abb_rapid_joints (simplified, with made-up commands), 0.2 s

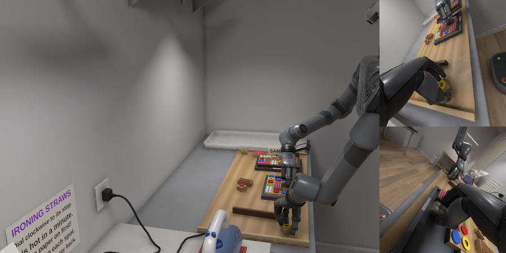R joints 17 46 -55 115 76 -46 -52, 373 -14 44, 0 22 -98, -8 97 22, 27, tips 17 25 124, 26 69 125, 6 69 124, -14 43 56. L joints 27 96 -91 114 12 11 36, 352 338 39, 1 0 -100, -57 82 0, 43, tips 17 -17 124, 26 -76 125, 6 -77 125, -13 -40 67. Torso joints 781. Base. Camera 280 1515 709, 33 -91 -26, -94 -33 -3
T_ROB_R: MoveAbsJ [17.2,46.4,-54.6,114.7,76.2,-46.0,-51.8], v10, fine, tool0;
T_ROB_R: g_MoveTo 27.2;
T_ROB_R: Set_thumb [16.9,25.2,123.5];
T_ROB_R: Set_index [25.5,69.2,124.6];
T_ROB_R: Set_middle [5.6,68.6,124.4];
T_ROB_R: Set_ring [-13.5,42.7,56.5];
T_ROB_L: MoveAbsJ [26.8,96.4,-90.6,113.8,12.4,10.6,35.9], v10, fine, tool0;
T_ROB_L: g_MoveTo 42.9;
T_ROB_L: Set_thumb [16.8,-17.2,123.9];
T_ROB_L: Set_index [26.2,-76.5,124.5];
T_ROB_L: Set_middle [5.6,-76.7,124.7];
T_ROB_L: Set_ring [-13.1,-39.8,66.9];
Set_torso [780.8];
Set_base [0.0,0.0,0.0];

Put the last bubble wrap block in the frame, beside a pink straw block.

T_ROB_R: MoveAbsJ [17.7,45.7,-54.7,113.2,76.8,-46.0,-52.7], v30, fine, tool0;
T_ROB_R: g_MoveTo 12.3;
T_ROB_R: Set_thumb [16.9,33.2,121.5];
T_ROB_R: Set_index [25.6,66.2,123.6];
T_ROB_R: Set_middle [5.6,65.6,123.4];
T_ROB_R: Set_ring [-13.4,42.3,56.8];
T_ROB_L: MoveAbsJ [25.7,95.2,-89.6,112.9,13.1,10.2,34.8], v40, fine, tool0;
T_ROB_L: g_MoveTo 39.7;
T_ROB_L: Set_thumb [16.8,-20.2,123.9];
T_ROB_L: Set_index [26.2,-74.5,124.5];
T_ROB_L: Set_middle [5.6,-73.7,124.7];
T_ROB_L: Set_ring [-13.2,-39.7,66.9];
Set_base [-0.1,0.0,0.0];
